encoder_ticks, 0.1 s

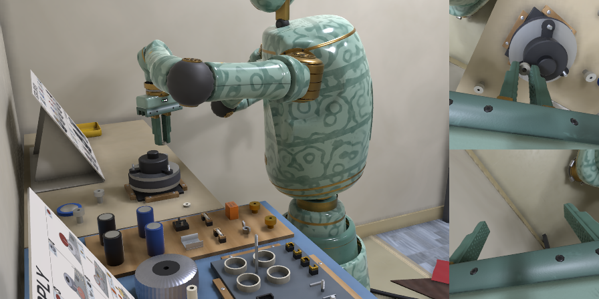R joints 57 22 123 126 83 131 -22, 35 -523 752, -2 -1 -100, 0 100 -1, 110. L joints 111 44 -91 119 134 -112 64, 441 170 950, -1 1 -100, 73 68 0, 16. Torso joints 237. Base. Camera 269 1375 1328, 1 -95 -32, -100 0 -3
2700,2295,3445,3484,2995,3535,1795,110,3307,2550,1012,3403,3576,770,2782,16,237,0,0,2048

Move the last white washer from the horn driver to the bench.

2700,2295,3445,3484,2995,3535,1795,110,3284,2438,1024,3330,3556,780,2736,0,237,0,0,2048
